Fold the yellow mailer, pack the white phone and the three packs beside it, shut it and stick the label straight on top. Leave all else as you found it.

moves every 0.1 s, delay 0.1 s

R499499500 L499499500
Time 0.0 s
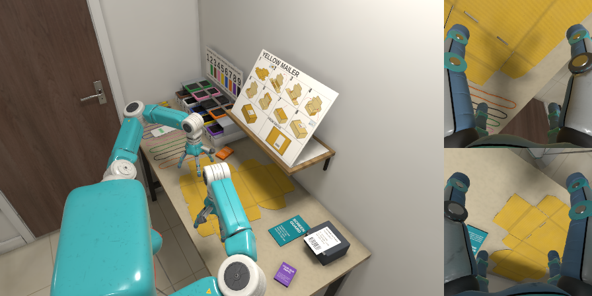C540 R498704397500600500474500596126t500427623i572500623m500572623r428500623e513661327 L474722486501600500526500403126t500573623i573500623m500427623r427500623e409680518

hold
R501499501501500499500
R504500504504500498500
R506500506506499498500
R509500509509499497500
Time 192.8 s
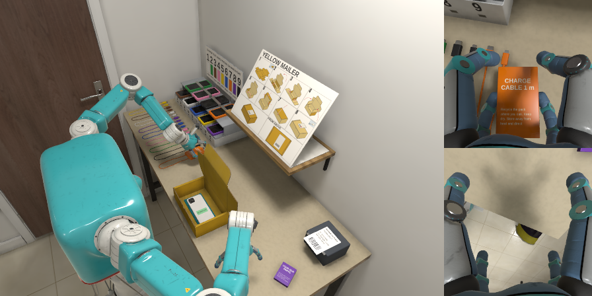C540 R515728374500600500519500402126t500428623i572500623m500572623r427500623e498658305 L468736528548578539587461471068t500537623i536500623m500456624r457500624e393659548

L454473464496526513500m500525494r525500494e462469502
L461478460496526512500m500526494r526500494e474473498
L470484453496527510500m500528493r527500493e487481497
L482491446496528508500m500529492r528500492e505488496
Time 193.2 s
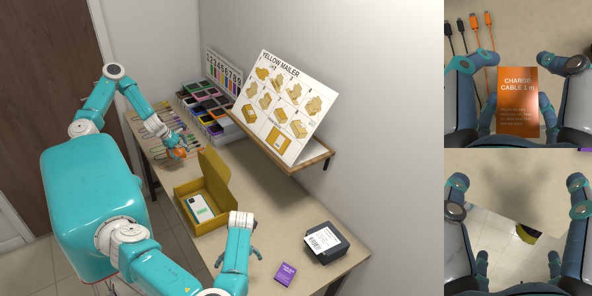C540 R515728374500600500519500402126t500428623i572500623m500572623r427500623e498658305 L452727511545588517576473441067t500537623i536500623m500456624r457500624e381648548

L492496442495528506500m500530492r529500492e522493493
L502500441495528503500m500531491r530500491e533497491
L511502441495528501500m500532490r531500491e541501488
L520503443495528498500m500533490r532500490e545505485
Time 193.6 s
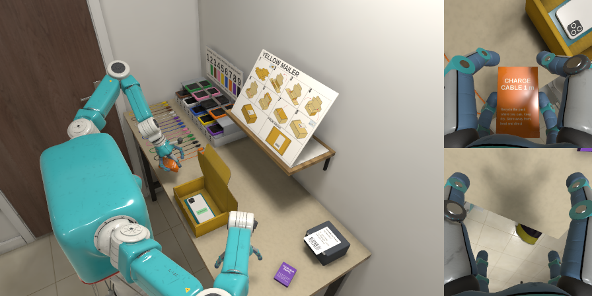C540 R515728374500600500519500402126t500428623i572500623m500572623r427500623e498658305 L452727485542591494547472416067t500537623i536500623m500457624r457500624e394647544

L528502445495528495500m500533489r533500490e545507482
L531503446494527494500m500534489r534500489e543509480
L533503446494527494500m500535488r535500488
L533503447494527494500m500536487r536500488
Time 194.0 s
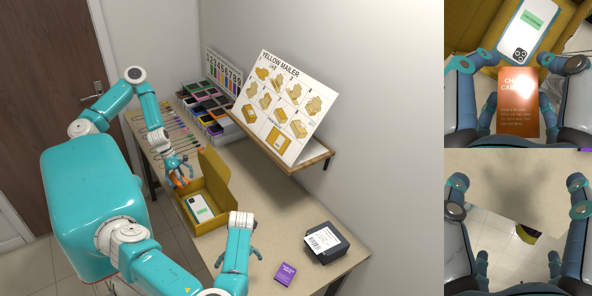C540 R515728374500600500519500402126t500428623i572500623m500572623r427500623e498658305 L464729461540586470508464407066t500537623i536500623m500457624r457500624e413650535

L534503447493527494500m500537487r536500487e539509470
L533502449494526494500m500538486r537500486e536503466
L531502452495524494500r538500486e533508466
L521501467496516495500m500539486r539500486e521510478
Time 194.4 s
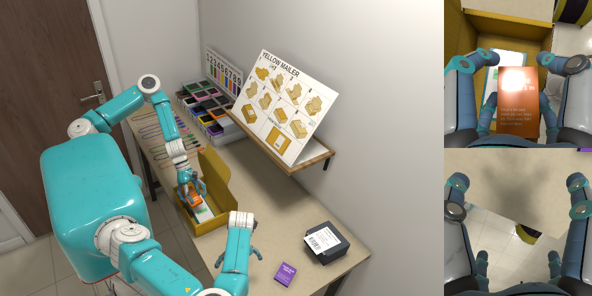C540 R515728374500600500519500402126t500428623i572500623m500572623r427500623e498658305 L478731438531580449470457415066t500537623i536500623m500457623r457500623e429653521

L508499487498507497500m500540485r539500485e508505491
Lr540500485
Lm500541485r541500485
Lm500541484r541500484
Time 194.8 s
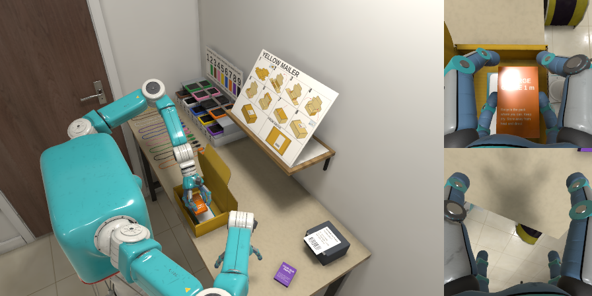C540 R515728374500600500519500402126t500428623i572500623m500572623r427500623e498658305 L480731434529579446464457418066t500537623i536500623m500457623r457500623e431654519

hold
hold
L499499501
hold
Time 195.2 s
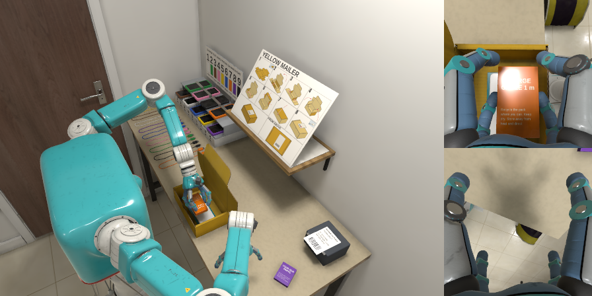C540 R515728374500600500519500402126t500428623i572500623m500572623r427500623e498658305 L480731434529579446464457417066t500537623i536500623m500457623r457500623e431654519

hold
L511510503
L521521506
L517530505
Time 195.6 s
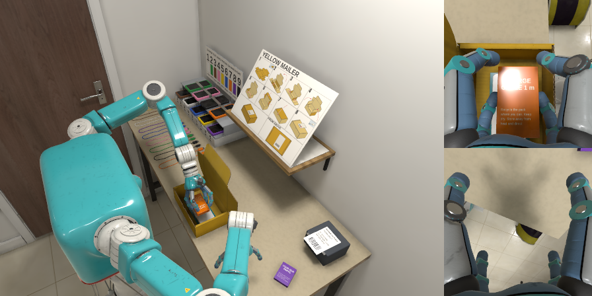C540 R515728374500600500519500402126t500428623i572500623m500572623r427500623e498658305 L484736436529579446464456418066t500537623i536500623m500457623r457500623e432660519

L507531503
L500527500
L499520500500500500500
L499510500
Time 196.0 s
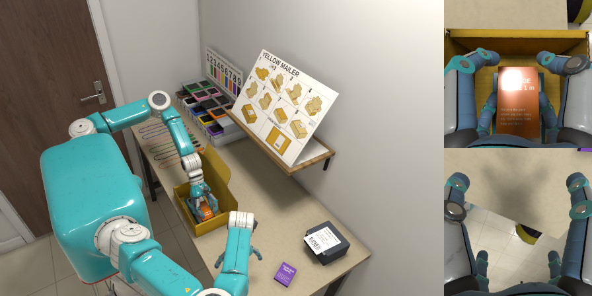C540 R515728374500600500519500402126t500428623i572500623m500572623r427500623e498658305 L486748436529579446464456418066t500537623i536500623m500457623r457500623e434668518

hold
hold
hold
hold
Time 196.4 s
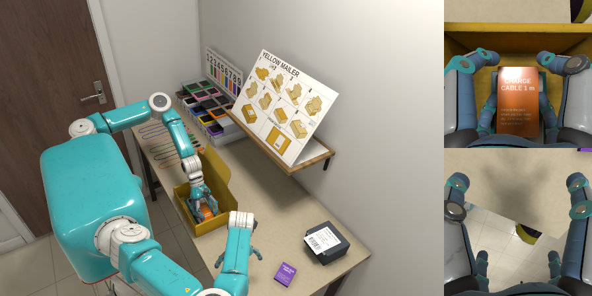C540 R515728374500600500519500402126t500428623i572500623m500572623r427500623e498658305 L486749436529579446464456418066t500537623i536500623m500457623r457500623e435669517

hold
L500499499
hold
hold
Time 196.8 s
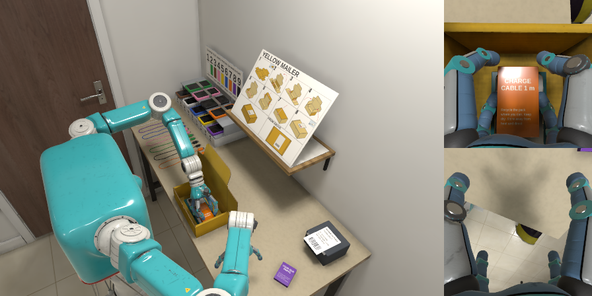C540 R515728374500600500519500402126t500428623i572500623m500572623r427500623e498658305 L486749436529579446464456418066t500537623i536500623m500457623r457500623e435669517

hold
R521502501t500509500i492500500m500491500r509500500 L499498499t500510500i511500500m500533489r533500489
R542505502500501500500t500513500i488500500m500487500r512500500 Lt500515500i515500500m500528492r528500492
R552507503500502500500i489500500m500489500 L500498500m500526493r526500493
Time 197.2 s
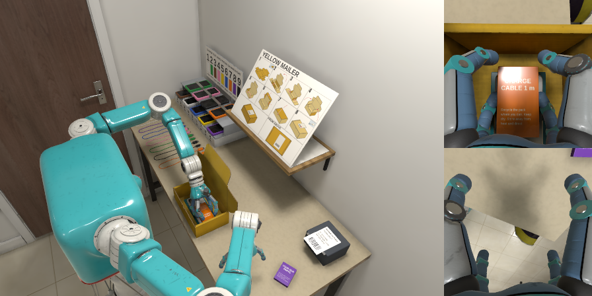C540 R524730374500600500518500402116t500435623i565500624m500565623r435500624e500660307 L486748436529579446464456418074t500545623i544500623m500457623r457500623e435669517

R552506503500502500500t500501500i497500499m500495500r502500499 L500498500m500525494r525500494
R551506502t500499500i498500499r502500499 L499497500m500523494r524500494
R551506502500501499500t500499500i499500500m500499500 L499493499m500522495r523500495
R550506503500502499500t500502500r502500500 L498475498m500521495r521500495e497483502
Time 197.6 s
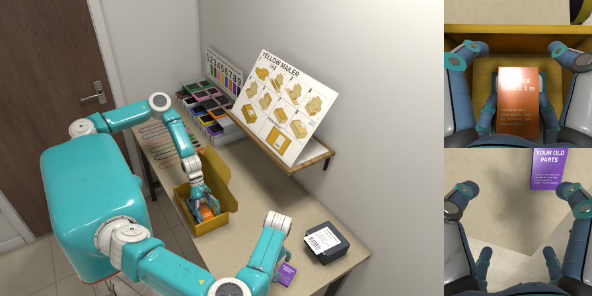C540 R546733376499600500516500401108t500438623i560500623m500560623r440500623e507666316 L486748436529579446464456418082t500552623i551500623m500456623r457500623e434668517

R547505503i496500501m500496501r504500501 L494457498m500519495r520500495e493469504
R529503501500501499500t500506501i489500501m500490501r510500501 L483457502501498502500m500518496r518500496e489463506
Rt500502500i497500500m500497500r503500500 L471468507501495505500m500517496r517500496
Ri503500499m500503499r497500499 L464482524503490508500m500516497r515500497
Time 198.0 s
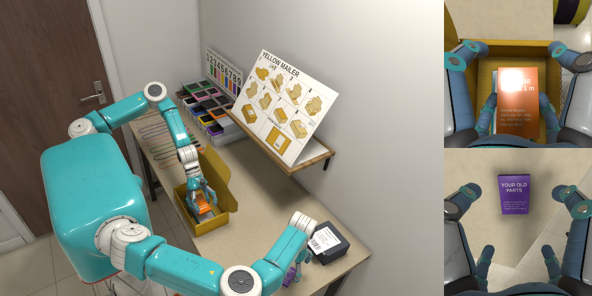C540 R560735377499600500515500401097t500442624i553500624m500553624r446500624e512669323 L480732437528580447468456416082t500552623i551500623m500456623r456500623e430654520

Rt500498499i506500499 L462493542504486511500m500514498r514500498
L462499551504484513500m500513498r513500498e465481527
R500498500m500502500 L462499552505483514500m500511499r511500499
L462499550505483514500m500510499r510500499
